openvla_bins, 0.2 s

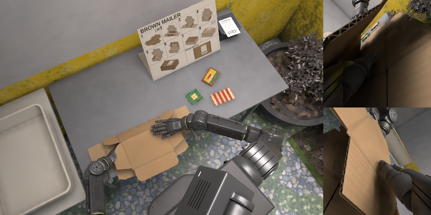R 35 108 1288, -24 15 96, -95 14 -27, 25, tips 47 87 62, 23 121 81, 4 129 86, -15 122 82, -34 104 70. L -183 241 1303, 18 16 97, -70 72 1, 26, tips 46 -87 62, 23 -121 81, 4 -130 84, -15 -121 82, -34 -104 70. Base. Camera 2050, 0 -36 -93

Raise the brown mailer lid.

125 118 125 112 129 131 88 128 128 128 128 127 128 128 128 128 128 128 128 128 128 128 128 128 128 128 128 128 34 128 128 128 128 127 127 128 129 128 128 125 126 128 128 128 128 128 128
